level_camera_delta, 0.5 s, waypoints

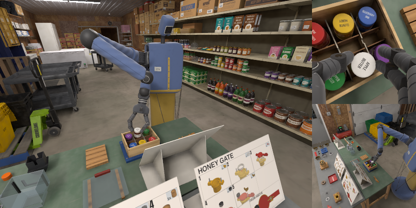R -137 579 790, -20 87 -46, -98 -19 5, 40, tips 0 -30 176, 15 35 178, -15 31 179. Base. Camera 1485, -1 44 90, 100 2 0

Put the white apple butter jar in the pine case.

R500510500500499501486t500513496i500500500m500483496 B500501500
